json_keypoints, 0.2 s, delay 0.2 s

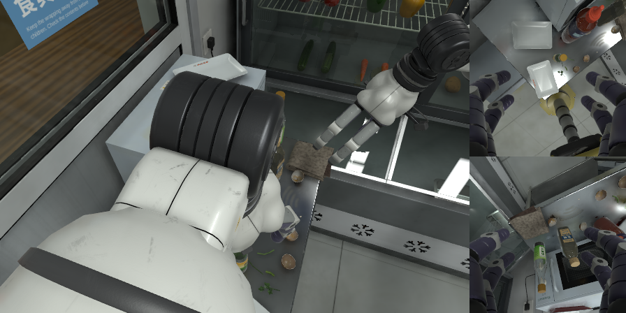R 606 -487 243, 35 8 -93, 7 99 11, 157, tips 29 -93 234, 29 90 234, -29 90 234, -29 -90 234. L 622 21 367, 12 -12 -99, -36 -93 7, 159, tips 29 93 235, 29 -91 235, -29 -91 235, -29 91 235. Camera 467 186 871, 41 -51 -76, -78 -62 0
{"right": {"points": [564.1, -495.8, 355.2, 600.0, -574.3, 233.7, 612.5, -399.0, 252.6], "thumb": [29.5, -92.7, 234.4], "index": [29.5, 89.6, 234.4], "middle": [-29.5, 89.6, 234.4], "ring": [-29.5, -90.2, 234.5]}, "left": {"points": [607.9, 35.2, 485.3, 589.4, -61.9, 372.9, 654.6, 104.0, 360.9], "thumb": [29.5, 93.1, 235.0], "index": [29.5, -91.2, 234.9], "middle": [-29.5, -91.1, 234.9], "ring": [-29.5, 91.3, 234.9]}}

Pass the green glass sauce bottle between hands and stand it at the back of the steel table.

{"right": {"points": [526.0, -552.4, 314.7, 594.1, -615.1, 203.0, 586.2, -454.0, 226.7], "thumb": [29.5, -85.6, 235.7], "index": [29.5, 79.7, 235.7], "middle": [-29.5, 79.7, 235.7], "ring": [-29.5, -80.2, 235.7]}, "left": {"points": [613.6, 30.7, 488.0, 600.5, -76.3, 387.7, 685.1, 70.5, 365.5], "thumb": [29.5, 89.4, 235.1], "index": [29.5, -84.4, 234.9], "middle": [-29.5, -84.4, 234.9], "ring": [-29.5, 84.6, 234.8]}}
